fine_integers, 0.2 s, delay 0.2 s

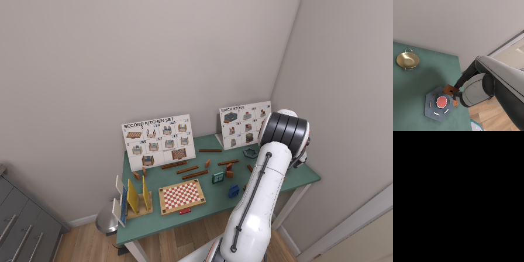R 320 -628 91, 4 6 -100, -68 -73 -7, 0, tips 21 50 176, 23 77 179, 9 64 89, -15 61 79, -31 59 72. Base. Camera 18 114 798, 71 -36 -61, -45 -89 0
31956,-62785,9059,-28632,11223,-242,0,2106,4990,17645,2326,7669,17920,911,6386,8882,-1474,6100,7930,-3133,5947,7225,0,0,0

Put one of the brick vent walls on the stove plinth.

32056,-62809,8761,-28912,11468,-420,0,2366,6573,17151,2558,5875,17289,908,6385,8866,-1511,6151,7893,-3041,5897,7266,6,1,-1
